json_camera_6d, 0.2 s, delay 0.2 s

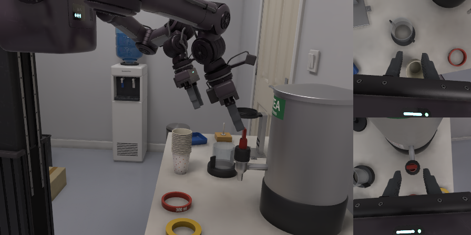R 161 15 789, 39 89 22, -6 26 -96, 42. L 73 -47 1026, 37 92 11, -31 24 -92, 36. Base. Camera 475, 3 -96 -26
{"right": {"position": [0.161, 0.015, 0.789], "rotation": [0.917, -0.368, -0.152, -0.057, 0.258, -0.964], "gripper": 0.042}, "left": {"position": [0.073, -0.047, 1.026], "rotation": [0.876, -0.310, -0.370, -0.306, 0.238, -0.922], "gripper": 0.036}, "base": [0.000, 0.000, 0.000]}

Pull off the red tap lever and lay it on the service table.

{"right": {"position": [0.179, 0.052, 0.797], "rotation": [0.917, -0.369, -0.152, -0.056, 0.258, -0.964], "gripper": 0.042}, "left": {"position": [0.073, -0.047, 1.025], "rotation": [0.876, -0.309, -0.370, -0.306, 0.238, -0.922], "gripper": 0.036}, "base": [0.000, 0.000, 0.000]}
